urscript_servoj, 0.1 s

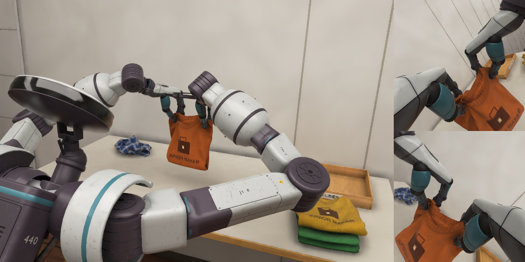R joints 130 48 -61 116 60 -80 49, 782 -122 1109, 34 7 -94, 91 24 34, 4, tips 21 41 154, 29 66 155, 6 63 156. L joints 132 39 -65 109 65 -71 42, 795 7 1110, 30 -17 -94, -82 46 -35, 3, tips 22 -42 154, 31 -67 155, 5 -64 156. Torso joints 238. Base. Camera -462 -640 1487, 87 39 -30, 41 -91 3
servoj([2.2725, 0.8411, -1.0701, 2.0180, 1.0391, -1.4049, 0.8574]) # right
rq_move(247) # right
set_thumb([0.021, 0.041, 0.154]) # right
set_index([0.029, 0.066, 0.155]) # right
set_middle([0.006, 0.063, 0.156]) # right
servoj([2.3080, 0.6834, -1.1365, 1.9087, 1.1259, -1.2435, 0.7343]) # left
rq_move(248) # left
set_thumb([0.022, -0.042, 0.154]) # left
set_index([0.031, -0.067, 0.155]) # left
set_middle([0.005, -0.064, 0.156]) # left
set_torso([0.238])
set_base([0.000, 0.000, 0.0000])

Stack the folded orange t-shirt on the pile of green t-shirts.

rq_move(255) # right
set_thumb([0.024, 0.065, 0.145]) # right
set_index([0.029, 0.051, 0.148]) # right
set_middle([0.007, 0.053, 0.151]) # right
rq_move(255) # left
set_thumb([0.023, -0.064, 0.145]) # left
set_index([0.029, -0.052, 0.149]) # left
set_middle([0.006, -0.054, 0.150]) # left
set_base([-0.008, -0.031, 0.0005])
